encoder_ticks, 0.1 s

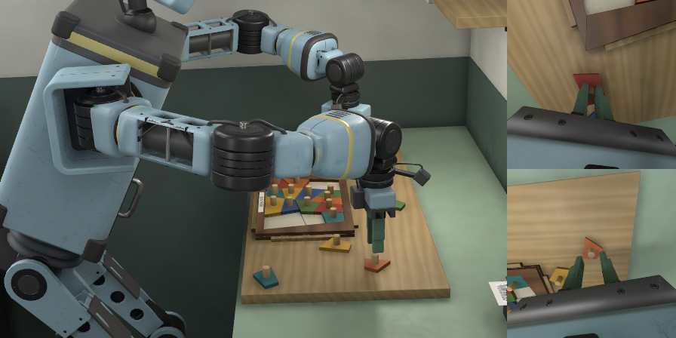R joints 117 47 -99 91 -90 81 -141, 549 -288 75, -1 0 -100, 8 -100 0, 30. L joints 117 39 -101 89 90 -79 -75, 561 226 65, 1 0 -100, -82 57 -1, 13. Torso joints 404. Base. Camera 324 -1715 799, 0 93 -37, 100 -2 -6
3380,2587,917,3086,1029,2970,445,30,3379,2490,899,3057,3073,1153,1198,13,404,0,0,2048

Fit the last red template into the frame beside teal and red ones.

3381,2587,917,3085,1029,2970,444,30,3400,2475,915,3083,3085,1123,1385,6,404,0,0,2048
